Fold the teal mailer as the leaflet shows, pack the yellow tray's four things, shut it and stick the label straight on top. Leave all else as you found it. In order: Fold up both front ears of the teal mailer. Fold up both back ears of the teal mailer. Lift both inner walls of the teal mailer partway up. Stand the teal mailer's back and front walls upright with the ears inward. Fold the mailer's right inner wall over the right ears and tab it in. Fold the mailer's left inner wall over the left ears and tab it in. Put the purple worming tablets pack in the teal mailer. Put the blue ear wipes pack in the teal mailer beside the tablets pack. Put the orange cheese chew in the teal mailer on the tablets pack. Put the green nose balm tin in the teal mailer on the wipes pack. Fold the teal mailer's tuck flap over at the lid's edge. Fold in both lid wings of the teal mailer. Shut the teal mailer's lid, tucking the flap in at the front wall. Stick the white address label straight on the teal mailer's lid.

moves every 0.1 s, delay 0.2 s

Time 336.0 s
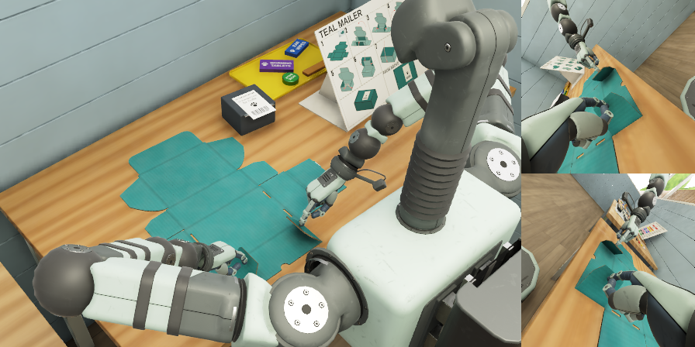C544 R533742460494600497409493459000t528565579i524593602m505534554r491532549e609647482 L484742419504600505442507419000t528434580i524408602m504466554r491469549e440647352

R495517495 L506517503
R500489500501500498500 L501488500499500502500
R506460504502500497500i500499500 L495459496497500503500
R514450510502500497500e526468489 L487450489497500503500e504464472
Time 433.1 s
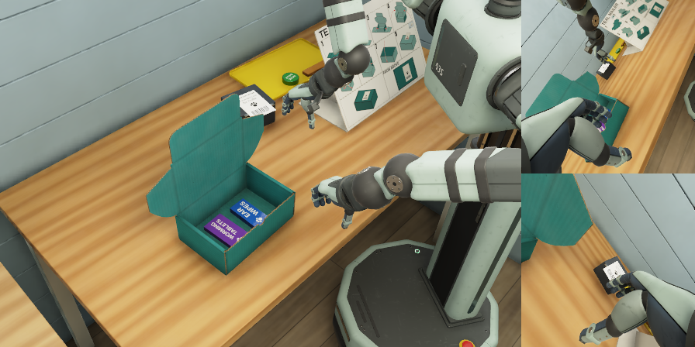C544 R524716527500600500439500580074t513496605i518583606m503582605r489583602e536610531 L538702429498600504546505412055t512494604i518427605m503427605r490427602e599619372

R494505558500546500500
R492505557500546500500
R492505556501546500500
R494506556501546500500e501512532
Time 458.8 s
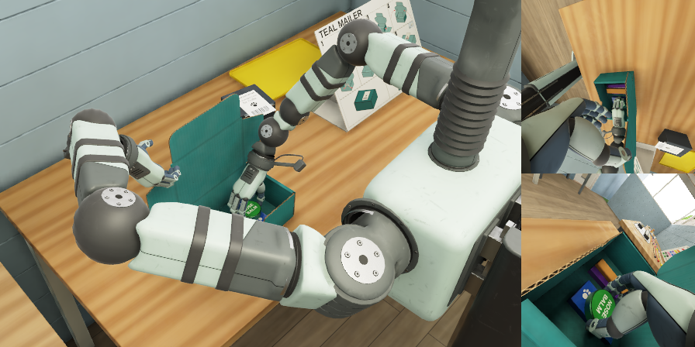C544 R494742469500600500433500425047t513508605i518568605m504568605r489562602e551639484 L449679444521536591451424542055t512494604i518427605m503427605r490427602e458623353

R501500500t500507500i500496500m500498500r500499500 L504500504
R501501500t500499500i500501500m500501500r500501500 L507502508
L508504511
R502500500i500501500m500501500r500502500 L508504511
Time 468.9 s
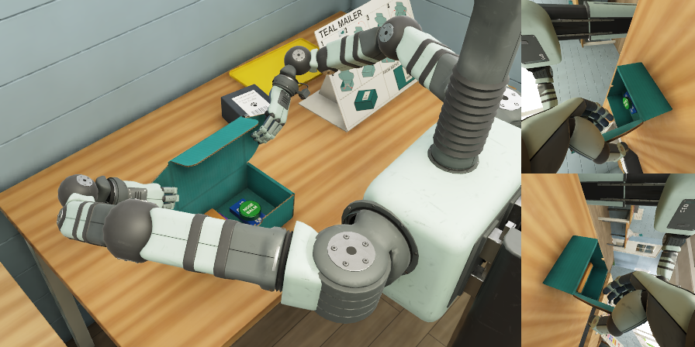C544 R500711502429569484519496402034t513516604i518563605m503563605r490564602e574645499 L445710445513569571401503514036t513485604i518437605m503437605r490437602e457647370

R502499502t500504500i500495500m500495500r500495500 L498499499t500497500i500505500m500505500r500505500
R502499502t500504500i500495500m500495500r500495500 L499499498t500497500i500505500m500505500r500505500
R502499501t500504500i500495500m500495500r500495500 L500499497t499497500i500505500m500505500r500505500
R504499498t500504500i500495500m500495500r500499500 L502499496t499497500i500505500m500505500r500505500
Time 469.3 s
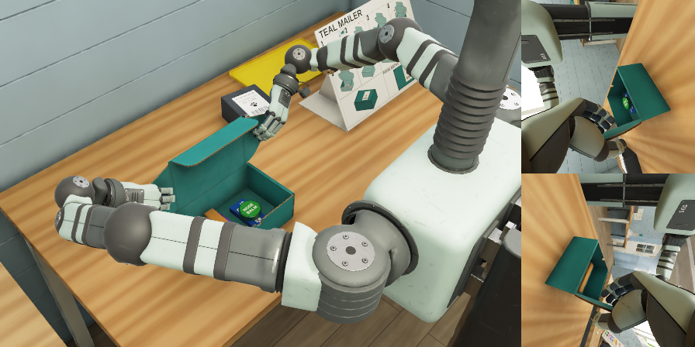C544 R500711504429569484519496402023t513521605i518557605m503556605r490557602e574647499 L444710444513569571401504514025t513481604i518443605m503443605r490443602e457649370

R506499496t500504500i500495500m500495500r500501500 L504499495t500497500i500505500m500505500r500505500
R505499497t500504500i500495500m500495500 L504499496t500496500i500505500m500505500r500505500
R503499498t500505500i500495500m500495500 L502499497t500496500i500505500m500505500r500505500
Rt500505500i500495500m500495500 Lt500496500i500505500m500505500r500505500
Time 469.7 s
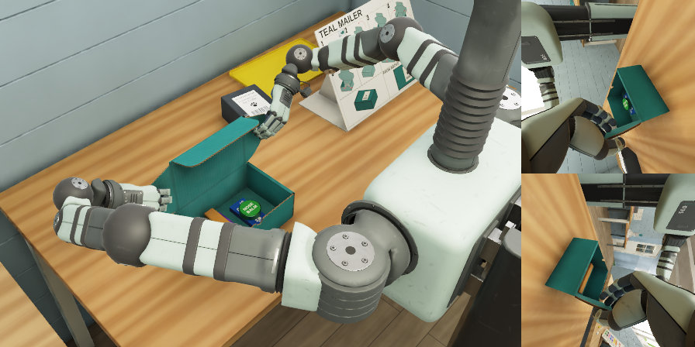C544 R501711503429569484519496402014t513525605i518551605m503551605r489556602e575646499 L444710443513569571401504514017t513478604i518448605m503449605r490448602e457647369

Rt500499500i500494500m500499500 Lt500501500i500505500m500505500r500500499
Ri500494500m500500499 Li500506500m500505500
Rt501509497i500496498m500495498r500498499 L502499499t500498500i500503500m500500499r500502499
Rt503526490i499489494m501491496r500496499 Lt502482495i499508496m500503498r500502499
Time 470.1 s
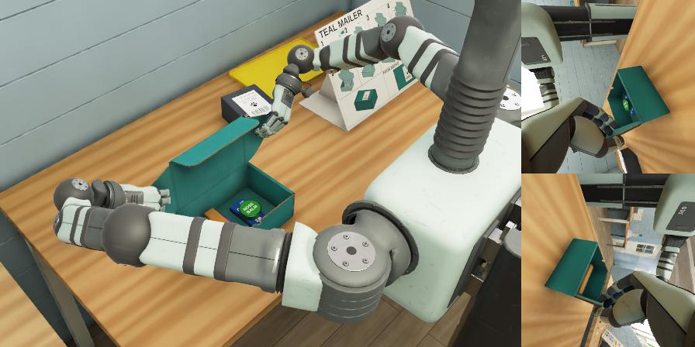C544 R501711503429569484519496402009t513526605i518545606m503549606r489557602e575646499 L444710443513569571401504514010t512478604i518455606m503455606r490450602e457647369

R502499497500502500500t505537480i498483489m501487494r500495498 L503499499500499500500t504468487i499515491m501507496r500503499
R503499493501510500500t505536479i498482489m501485492r500495499 L507499498500490501500t505462479i499518487m501512493r501506498
R506499488502519499500t505533480i498481489m500484492e505457499 L512499496499481502500t505467481i499516489m501513492r501506498
R508499485502524499500i498482489r500497500 L516498493499476502500t505468482i500517490m500514492r501506498
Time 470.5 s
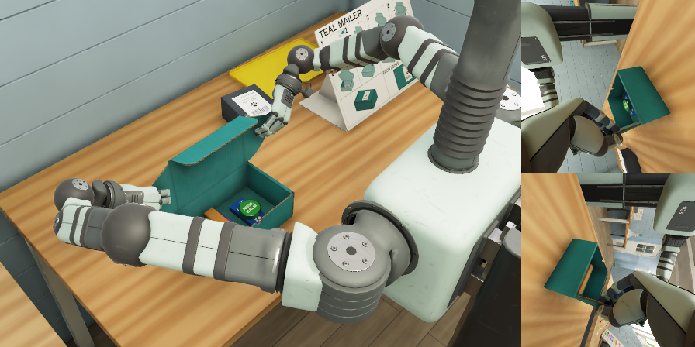C544 R502711503429569488513496401000t513533603i518542604m504548606r489552601e576641499 L445710443508569572400503509000t513470603i516460603m504455605r489452602e457643368

R508500483502524498500r501497500 L517498494499475502500e504460489
R506500482502522497500 L518499496498477501500
R504500480501520497500r501496499 L520500498497480500500
R501500478501518497500 L521500501498482500500
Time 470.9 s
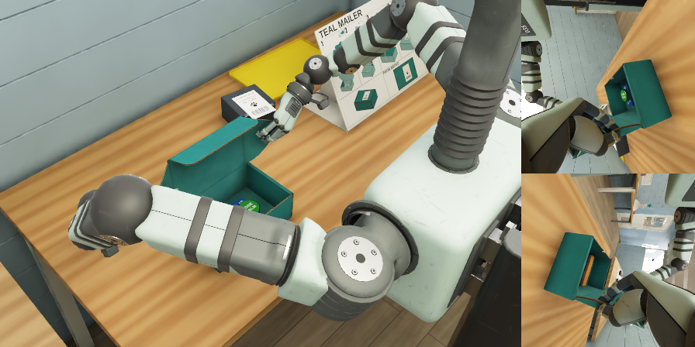C544 R504710498429570511483498402000t513533603i518542604m508546605r490551601e578623497 L450710441485570570402501478000t513469603i517460603m505456604r490453602e458625364

R497500477501517497500 L523500504498483501500
R493501477500516498500t506533479 L522500508498484500500
R489501478500514498500 L521500512499485500500i499519489m499510494
R487501478500513499500 L520500514499486500500
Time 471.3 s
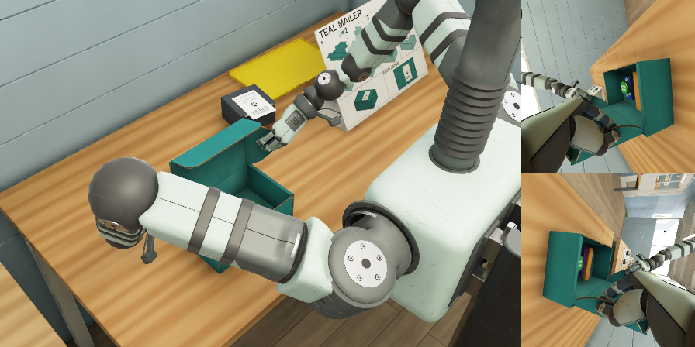C544 R503711489438572532454500411000t514533603i517542604m507544604r490548600e576616493 L460711442466573560413500451000t514468603i517459604m505458603r490456600e461618365

R487501481500512499500t504531481i498480488r500499500 L518501513499488500500i499521487
R491501487500508500500 L512500508500493500500t501472484i498523486m501508495
Ri498478487
Li498524484m501507496
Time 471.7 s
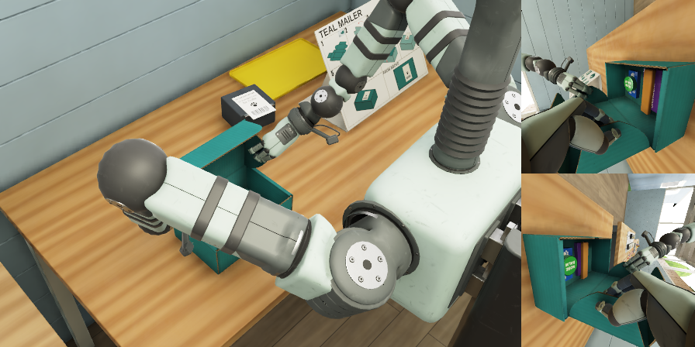C544 R499711482446573542440501420000t516535602i518544605m507543604r491547600e570614490 L466711447456573552422499437000t516466602i517457605m503460603r490458600e463617370

L501499500500500500500
hold
R500501498501499501500 L501501500501501501500t499473485i498524485m502506496
R500509497507497506500 L501509497505503508500
R500518498514494511500t501529482i498477486r500499500 L501519494510506514500
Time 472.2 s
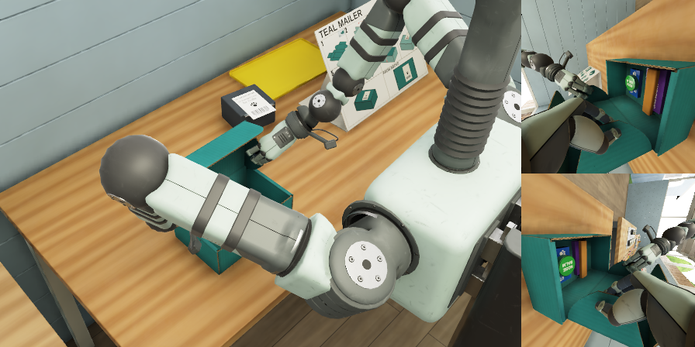C544 R498711482445572543440501420000t516535602i518544605m507543604r491547600e570615490 L466711447456573553423499437000t516466602i517457605m502460603r490458599e463617370

R499522503516493511500 L498523495511507516500
R497521509515492509500 L492523498509506516500t498473485i498525484
R495519514514491508500 L488521501506505515500
R494517516512492506500 L487519503505505514500
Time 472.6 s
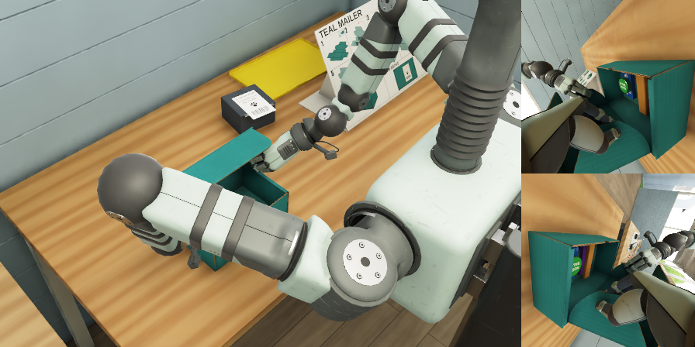C544 R498717482433556550445509417000t516535602i517544605m507542604r491546600e568627493 L465718446448556564419492442000t516466602i517457605m503460603r490458599e459629370

R496511511507495504500 L491512502503503509500
L497505500t497473485
hold
hold
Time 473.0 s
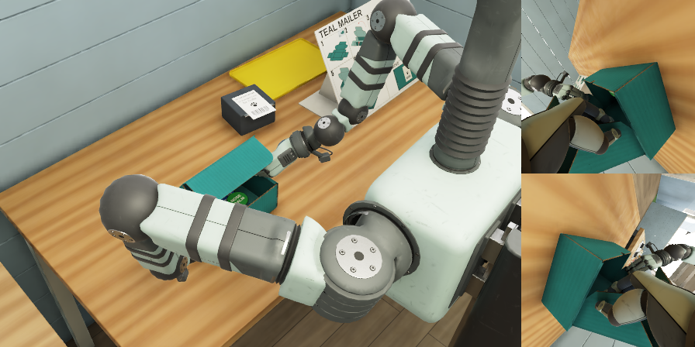C544 R496722487425543550452517414000t516535602i517544605m507542604r491546600e567634495 L461723447443543570419482445000t515467602i517457605m503460603r490458599e458636372

Rt500516493i499487494m498495497 L501501499
R500502500t500501500i500499500m500499500
R500501500t500499500i500501500m501500500r500501500
Rm501501500
